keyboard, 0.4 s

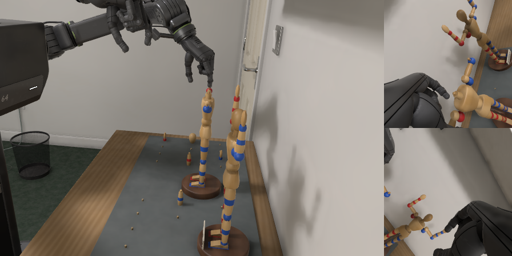R -100 83 608, 33 91 -25, 94 -33 4, 18, tips 13 18 105, 13 61 105, 5 36 62, -9 34 55, -18 33 50. L 34 207 853, 10 99 14, -80 0 60, 33, tips 13 -9 105, 14 -72 106, 6 -36 62, -8 -33 56, -18 -33 50. Base. Camera 538, 2 38 93, 100 -6 0

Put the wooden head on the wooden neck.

R> w1 L> a20 f52 w72 x2
